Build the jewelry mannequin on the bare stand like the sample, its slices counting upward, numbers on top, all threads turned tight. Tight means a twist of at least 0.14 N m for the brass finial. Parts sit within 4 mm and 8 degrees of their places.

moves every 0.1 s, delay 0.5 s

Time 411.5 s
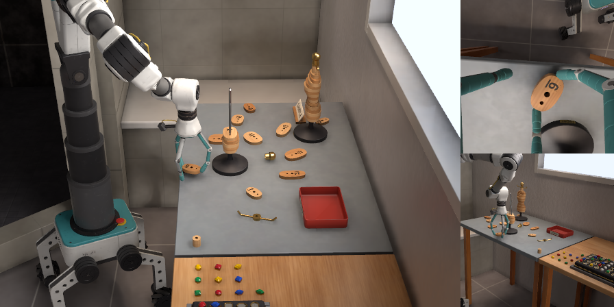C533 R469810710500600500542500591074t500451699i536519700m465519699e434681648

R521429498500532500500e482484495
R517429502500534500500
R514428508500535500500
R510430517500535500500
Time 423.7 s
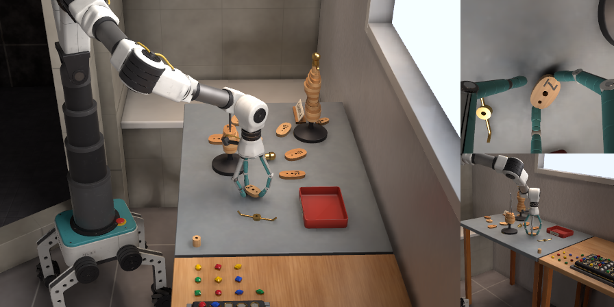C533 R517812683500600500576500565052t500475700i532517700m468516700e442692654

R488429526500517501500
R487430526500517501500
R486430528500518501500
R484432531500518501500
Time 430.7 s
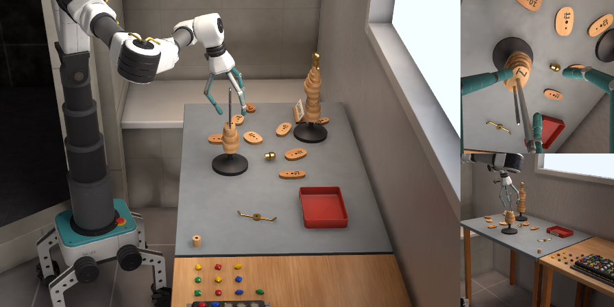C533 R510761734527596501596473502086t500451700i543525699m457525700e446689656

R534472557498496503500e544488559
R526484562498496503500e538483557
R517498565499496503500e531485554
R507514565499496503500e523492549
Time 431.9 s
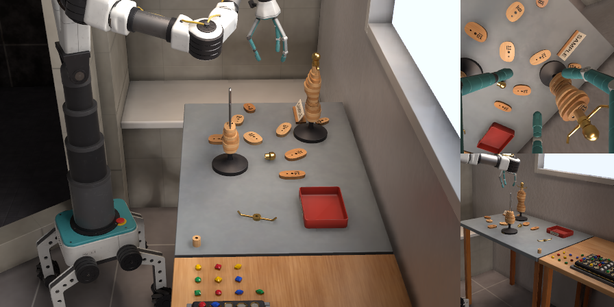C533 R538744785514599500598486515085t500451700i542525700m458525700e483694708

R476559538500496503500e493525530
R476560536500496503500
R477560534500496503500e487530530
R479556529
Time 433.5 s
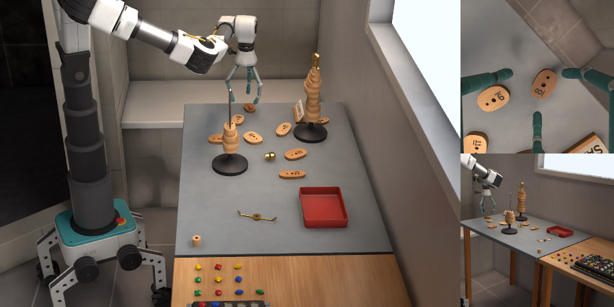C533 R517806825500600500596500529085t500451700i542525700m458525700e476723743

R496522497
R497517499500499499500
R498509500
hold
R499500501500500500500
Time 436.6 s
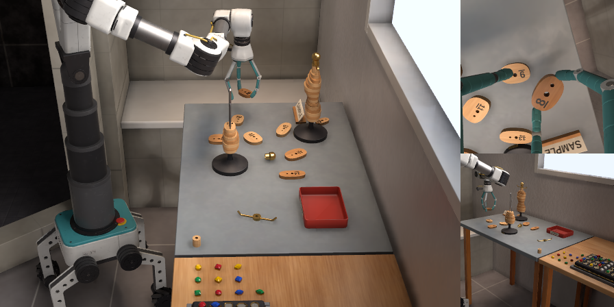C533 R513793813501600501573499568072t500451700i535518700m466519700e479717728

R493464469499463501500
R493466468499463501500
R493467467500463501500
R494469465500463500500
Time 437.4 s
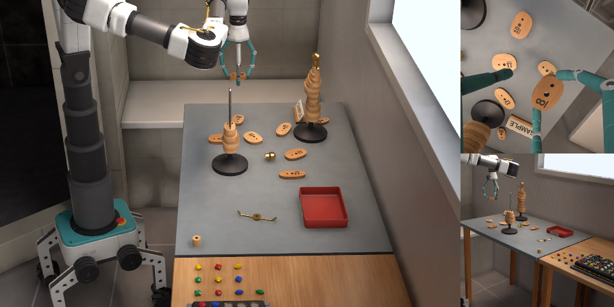C533 R509766791500600500491500600072t500451700i535518700m466519700e480701705

R494474458499463501500
R493475455499463501500
R493476452500463500500
R493477449500463500500
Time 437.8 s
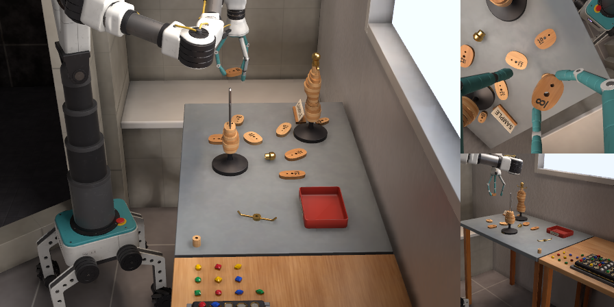C533 R507755778501600500449500586072t500451700i535518700m466519700e477694693

R493478446500464500500
R494481447499468500500
R495486451499472500500
R496492462499480500500
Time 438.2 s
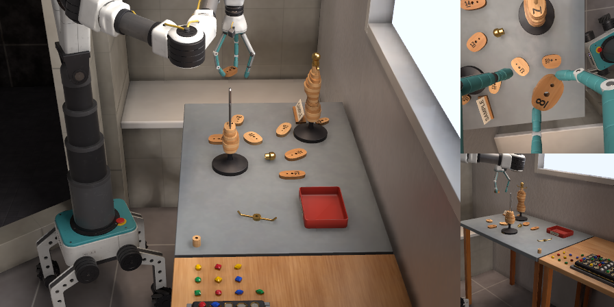C533 R505746760500600500413500550072t500451700i535518700m466519700e468686677

R497497474499487500500
R498499487
hold
R499499500500499500500
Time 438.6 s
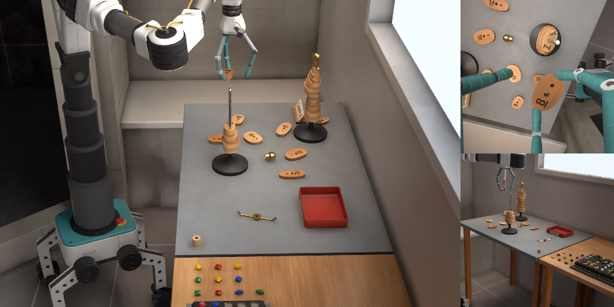C533 R504740743501600500401501516072t500451700i535518700m466519700e459682666

hold
hold
R500499497
R502500493
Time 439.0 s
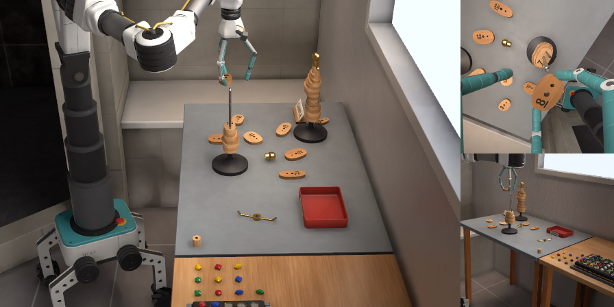C533 R503739734500600500400500501072t500451700i535518700m466519700e452680660

R505501487
R507501483500501500500
R507501484
R505501487
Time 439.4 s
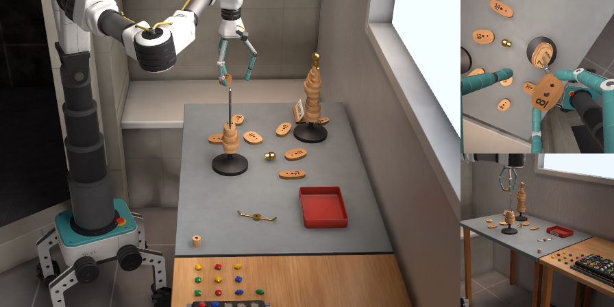C533 R503739734500600500400500500072t500451700i535518700m466519700e451680659

hold
hold
hold
hold
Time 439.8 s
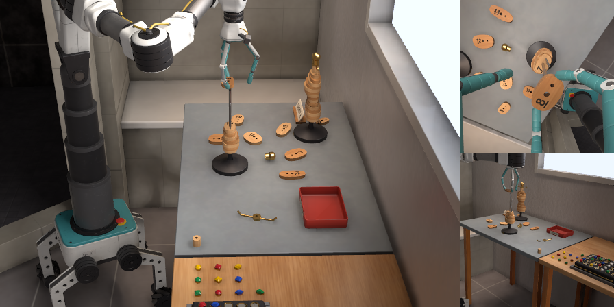C533 R505740729500600500400500501072t500451700i535518700m466519700e450680658

R498500501
R498502501
R498504501
R499504501
R499504501
R499504501
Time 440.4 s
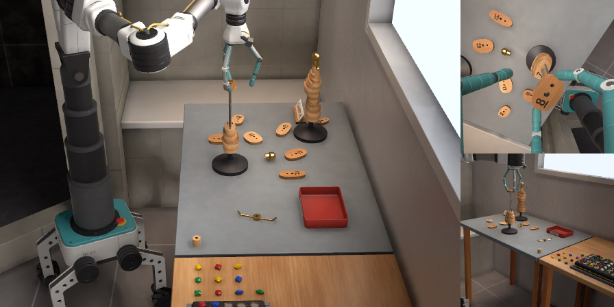C533 R507740727500600500400500501072t500451700i535518700m466519700e448679657

R498505501
R498505501
R498504500
hold
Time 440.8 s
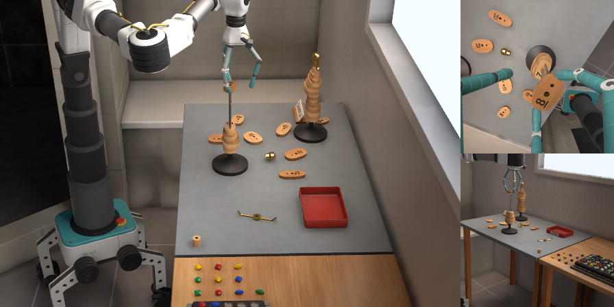C533 R506742727500600500400500501072t500451700i535518700m466519700e448680657

hold
hold
R498505501
R498511501
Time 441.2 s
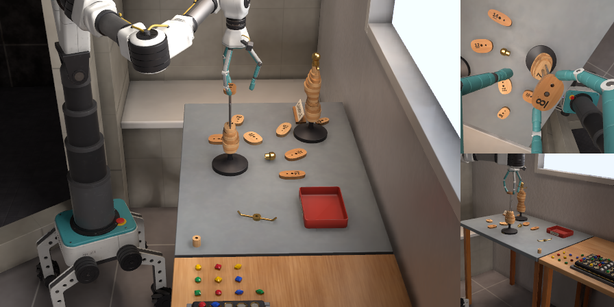C533 R506744727500600500400500501072t500451700i535518700m466519700e448680657

R498519502
R498524502
R498527502
R498530501
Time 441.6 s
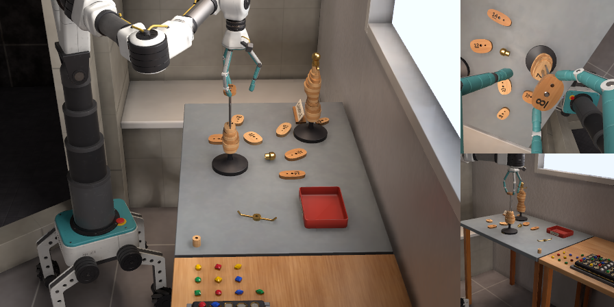C533 R506745727500600500400500501072t500451700i535518700m466519700e448680656

R498536500
R498542501
R498544501
R499541501
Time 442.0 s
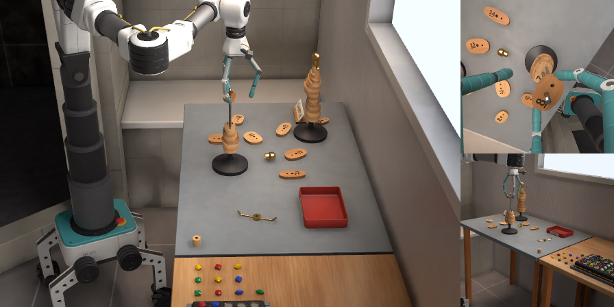C533 R506752727500600500400500501072t500451700i535518700m466519700e448681656

R499530500501500499500
R498518500
R498508500
hold
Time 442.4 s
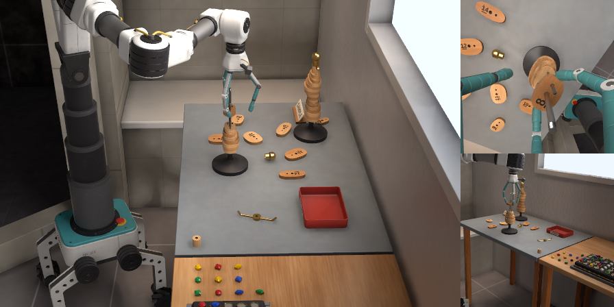C533 R506768727500600500400500501072t500451700i535518700m466519700e448684657

hold
hold
R499499501i498500500m502499500
R500499501i500500501m500500501
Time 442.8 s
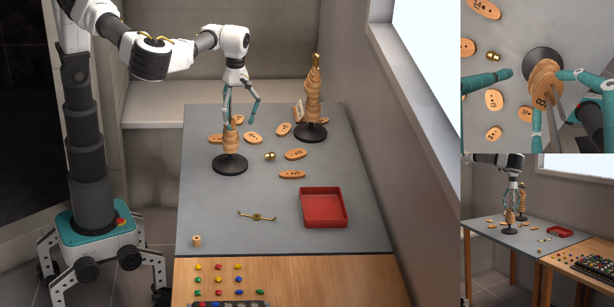C533 R506776727500600501400500501072t500451700i535518700m466519700e448686657

Rt500499500i501501500m500501500
R500499501t500498500m499501500
R500499501t500497500i501501499m499501499
R501498501t500496500i502501500m498501500
R505496501t500494500i509506499m492506499e503497502
R511494501t500496499m492506499
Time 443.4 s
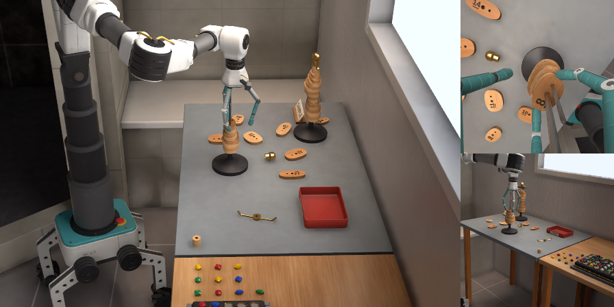C533 R506777727501600501400501501074t500451700i536519701m464519701e448686657

R523490502t500499500i505505499
R534487505t500503500i501502500
R541486512t500504500
R540488521
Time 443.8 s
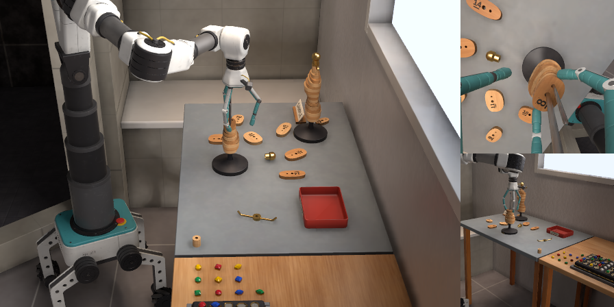C533 R507777727501600501400501501078t500448700i538520700m463520701e448687657

R532492533t500501500
R522498544499501500500
R512505556499502500500e531513539
R505510563499503499500
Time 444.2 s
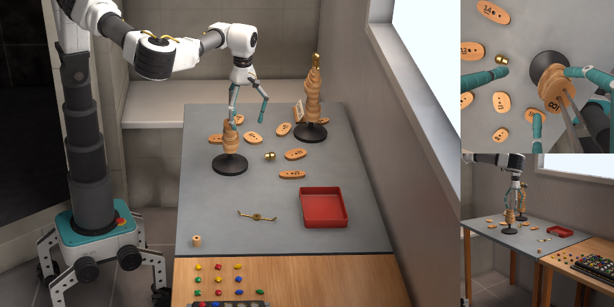C533 R516773728501600501400501501092t500446700i545526700m455526700e454688662

R499515567500504499500
R494518568500505499500
R489521566500506500500
R486524565500505500500
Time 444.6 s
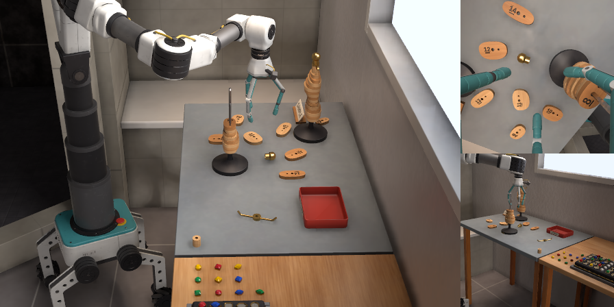C533 R527772737500600501400500501091t500448699i545526700m455526700e462691671

R483527562500505500500
R481530560500505500500e511521543
R479534557500506499500e507522541
R479537553501505499500e504523539
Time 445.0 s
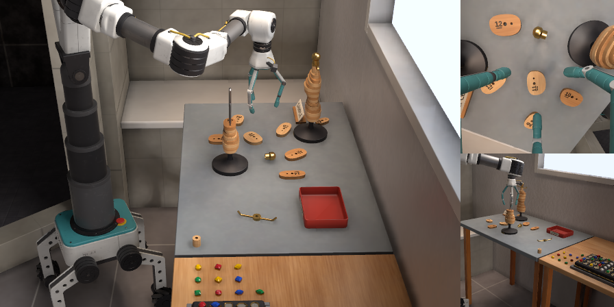C533 R528778763500600500400500506091t500448699i545526700m455526700e474699691

R480539543501504500500
R483538532501503500500
R489530519
R493521510
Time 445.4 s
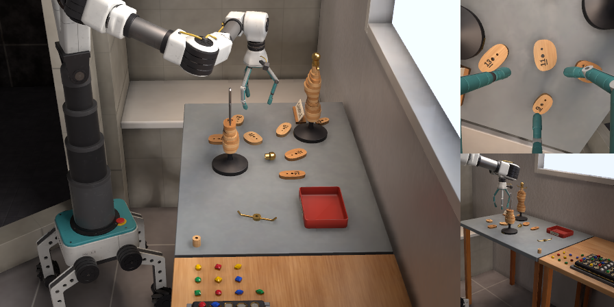C533 R523786782499600499401499512091t500448699i545526700m455526700e478705703

R497510504
hold
hold
hold
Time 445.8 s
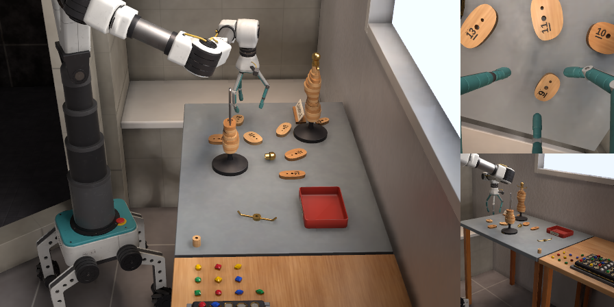C533 R517800798499600500402499517091t500448699i545526700m455526700e479713716

hold
R499504501
R499510501
R499518502500501500500
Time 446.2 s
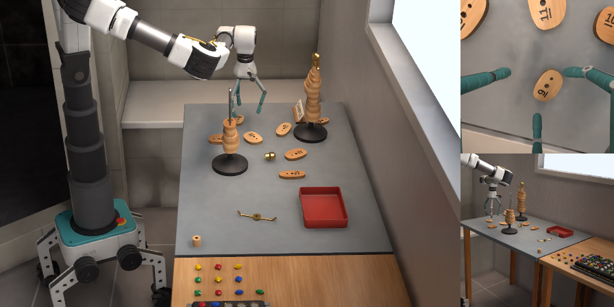C533 R515806801500600500402500518091t500448699i545526700m455526700e478716718

R499523502
R499523502
R499518501
R499509500
R499503500500500499500
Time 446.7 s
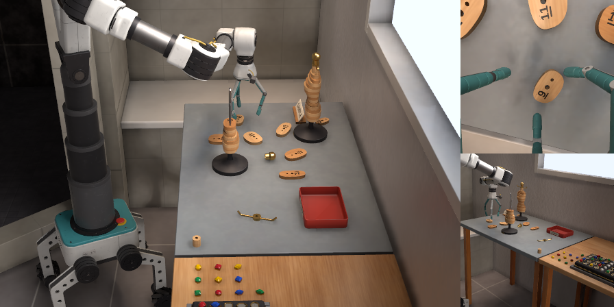C533 R515808801500600500402500518091t500448699i545526700m455526700e478717718

hold
hold
hold
Ri488493500m512493500
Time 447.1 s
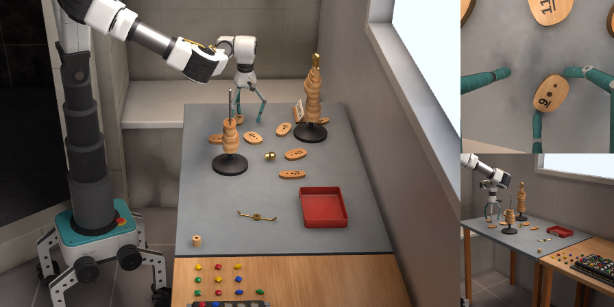C533 R515816801499600500402499519091t500448699i545526700m455526700e477720721

hold
hold
Ri490496499m510496499
Ri485495498m515495498
Ri480495497m520494497
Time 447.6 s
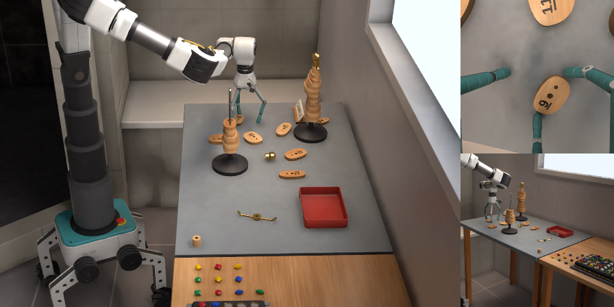C533 R516816801500600500402500519091t500448699i545526700m455526700e477721721

Ri477496496m522495497
Ri475498496m524497496
Ri474500496m526499496
hold
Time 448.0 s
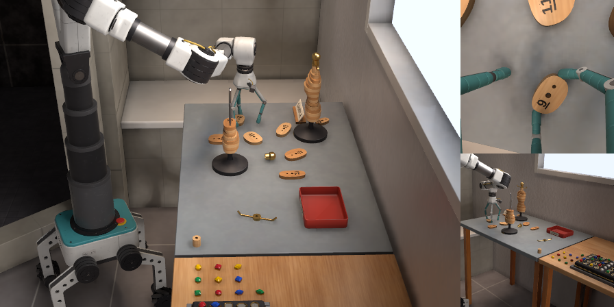C533 R515816801500600500402500519080t500448699i539520700m462520700e477721721

hold
R499493501
R498485500
R497471498500499500500
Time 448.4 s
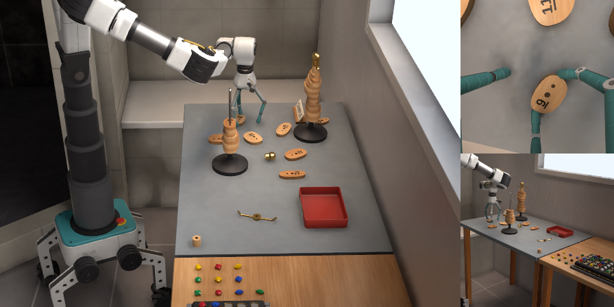C533 R516816801500600500402500519078t500448699i538519700m462519700e477721721

R496459495500498500500
R494446489499497500500
R490439484499497500500e506471473
R487435477500496500500
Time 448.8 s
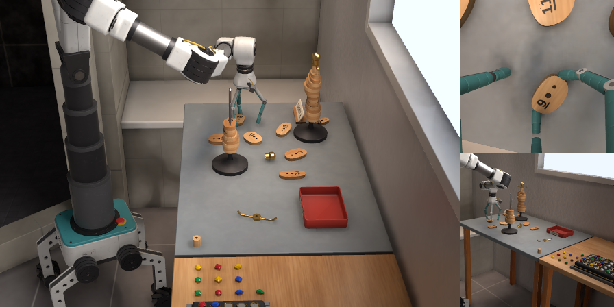C533 R515816801500600500402500519079t500448699i537522700m462520700e477720721

R485436471500495501500
R485438465500495501500
R487440462499495501500
R489442458499495501500
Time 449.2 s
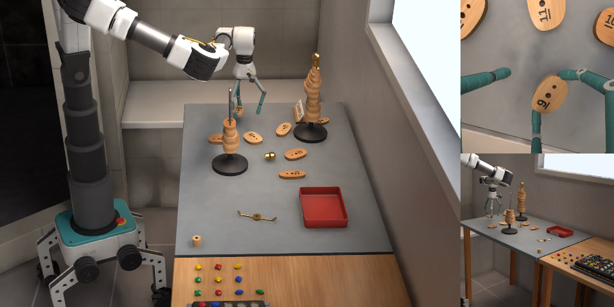C533 R515804800500600500401500517079t500448699i537522700m462520700e478715716

R491444456499494501500
R493445453500494501500
R495447451500494501500
R498449449500495501500
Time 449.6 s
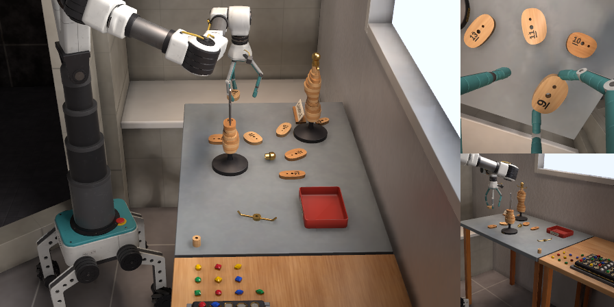C533 R510782790501600501401500512079t500448699i537522700m462520700e479705703

R500451448499495500500
R501454446499496500500
R501458445499497500500
R500467444500498501500
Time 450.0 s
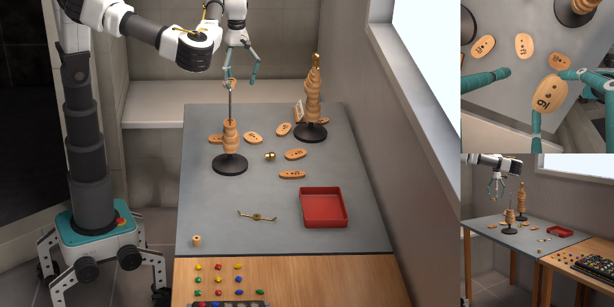C533 R507762775500600500400500505079t500448699i537522700m462520700e474695689

R499478446
R497493451
R496505458
R496511469499500500500
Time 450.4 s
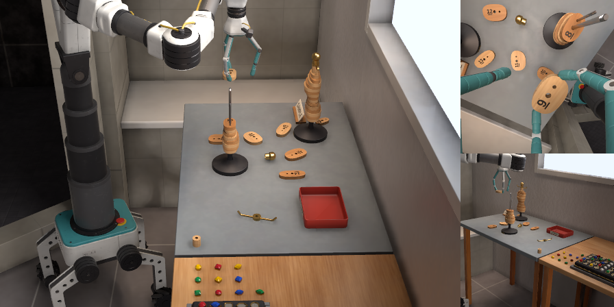C533 R507745756500600501400500499079t500448699i537522700m462520700e466686674

R496510479
R497505490
R498502496
hold
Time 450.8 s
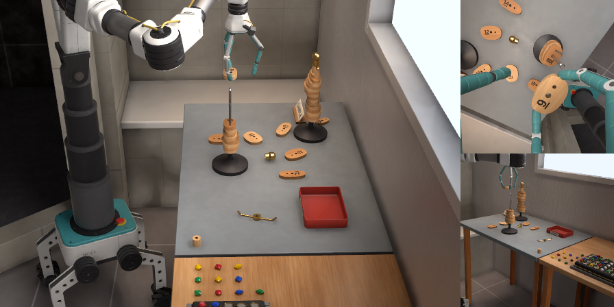C533 R508736736500600501400500497079t500448699i537522700m462520700e455681663

hold
hold
hold
R499499501500499500500
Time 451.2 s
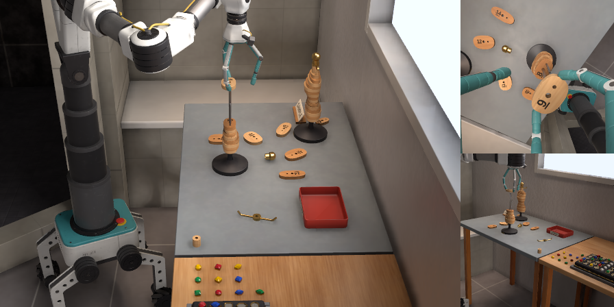C533 R507740727500600500400500497079t500448699i537522700m462520700e449680657

R499501501
R499503501
R499504501
R499504501
R499504501
R499504501
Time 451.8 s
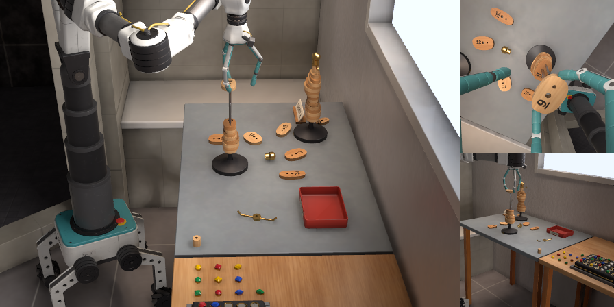C533 R507740727500600500400500497079t500448699i537522700m462520700e449680657

R498505501
R498505501
R498504501500500499500
hold
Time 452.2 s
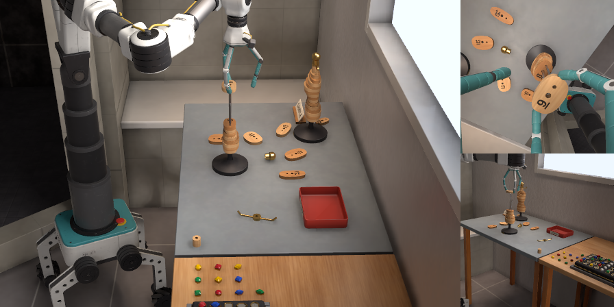C533 R507742727499600500400499496079t500448699i537522700m462520700e449680657

hold
hold
R499504501
R499510500
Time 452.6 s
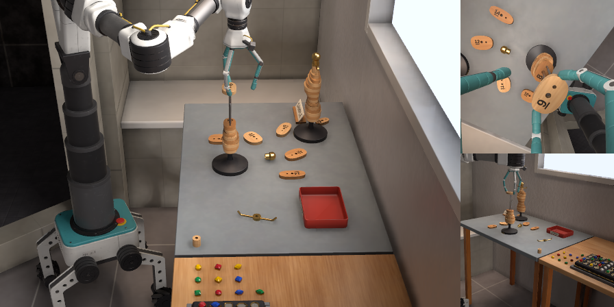C533 R507744727499600500400499496079t500448699i537522700m462520700e448680657

R498518500
R498523500
R498526501
R499526501
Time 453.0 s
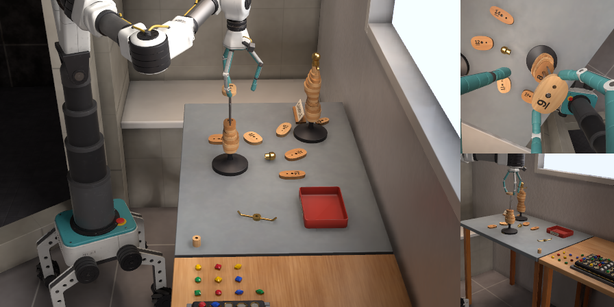C533 R507745727500600500400500496079t500448699i537522700m462520700e448680657

R499531501
R498537501
R498539501
R498537500e501504501
